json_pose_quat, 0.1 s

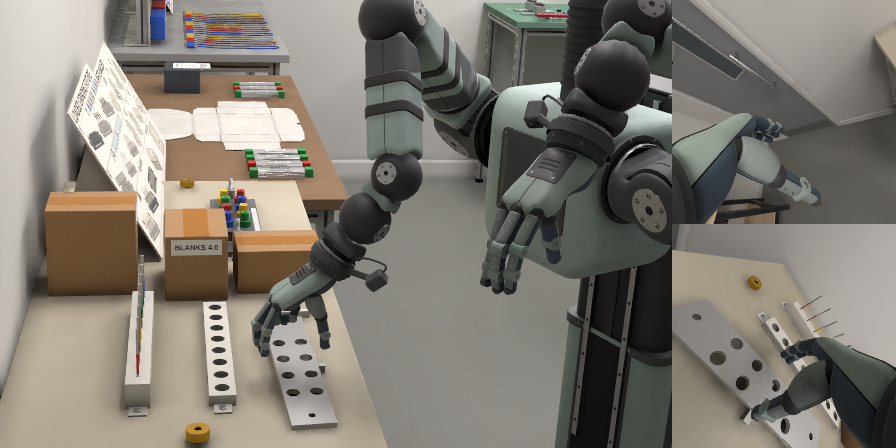R 467 -68 53, -4 -4 -100, 95 -32 -3, 72, tips 12 -3 105, 20 81 105, 6 82 106, -8 34 55. L 470 382 330, 0 0 -100, -97 -23 1, 81, tips 13 10 103, 18 -89 104, 3 -89 105, -11 -90 102. Base. Camera 1155 1148 718, -49 -80 -33, -86 51 4
{"right": {"position": [0.467, -0.068, 0.053], "rotation": [0.005, 0.811, 0.584, -0.029], "gripper": 0.072, "thumb": [0.012, -0.003, 0.105], "index": [0.020, 0.081, 0.105], "middle": [0.006, 0.082, 0.106], "ring": [-0.008, 0.034, 0.055]}, "left": {"position": [0.470, 0.382, 0.330], "rotation": [0.003, 0.784, -0.621, -0.001], "gripper": 0.081, "thumb": [0.013, 0.010, 0.103], "index": [0.018, -0.089, 0.104], "middle": [0.003, -0.089, 0.105], "ring": [-0.011, -0.090, 0.102]}, "base": [0.000, 0.000, 0.000]}

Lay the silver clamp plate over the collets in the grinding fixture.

{"right": {"position": [0.463, -0.067, 0.032], "rotation": [0.017, 0.816, 0.577, -0.033], "thumb": [0.012, -0.002, 0.105], "index": [0.019, 0.081, 0.105], "ring": [-0.008, 0.034, 0.054]}}
